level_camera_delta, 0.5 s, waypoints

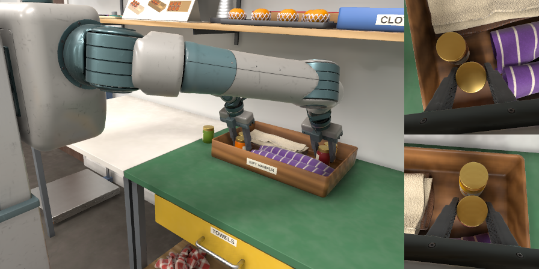R 478 486 1071, 36 86 35, 70 0 -72, 51. L 174 485 1148, 26 93 27, 73 0 -68, 51. Base. Camera 529, 1 36 93, 100 -3 0

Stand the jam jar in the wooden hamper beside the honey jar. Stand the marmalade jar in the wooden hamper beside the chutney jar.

R499506500500499500495 L499506500499500500494 B500501500
